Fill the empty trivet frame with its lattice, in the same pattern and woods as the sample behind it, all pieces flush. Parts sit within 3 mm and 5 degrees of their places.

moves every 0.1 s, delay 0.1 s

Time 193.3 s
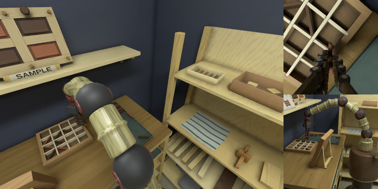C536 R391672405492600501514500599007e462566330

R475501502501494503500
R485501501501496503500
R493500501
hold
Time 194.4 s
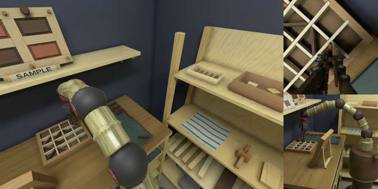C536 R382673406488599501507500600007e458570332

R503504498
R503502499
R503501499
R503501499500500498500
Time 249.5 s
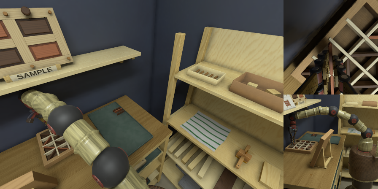C536 R350674397501599511600500493007e434588329

hold
hold
R501499499
R501501499
R502503499
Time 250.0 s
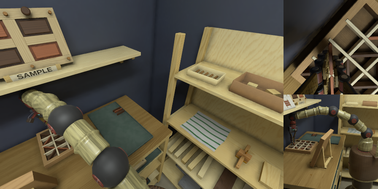C536 R350674397501599511600500493007e434588329

R502504499
R502503498
R501502496
R501501496499500500500
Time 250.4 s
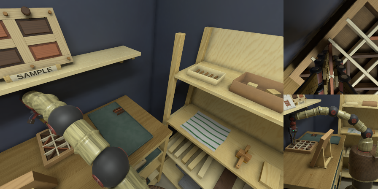C536 R350676397501599511600500493007e434588329

R501501498497500500500
R502502500494500501500
R502504501493500501500
R502504501494500500500
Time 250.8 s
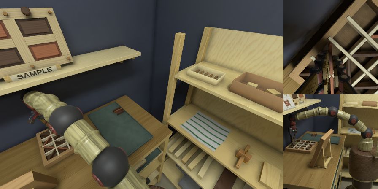C536 R350677396500600507600500493007e434590331

R501504501496500500500
R502503500
R502502500
R501502500
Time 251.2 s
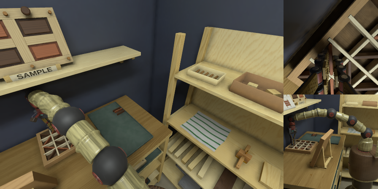C536 R350680397500600500600500493007e433594334

R501503500
R501503499
hold
R502501499
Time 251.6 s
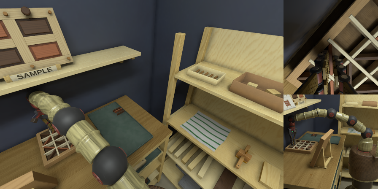C536 R350681397500600500600500493007e433594334

hold
hold
hold
hold
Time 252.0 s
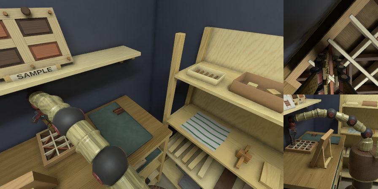C536 R350682397500600500600500493007e433594334

R501498499500500500510
R501498499500500500506
hold
hold
hold
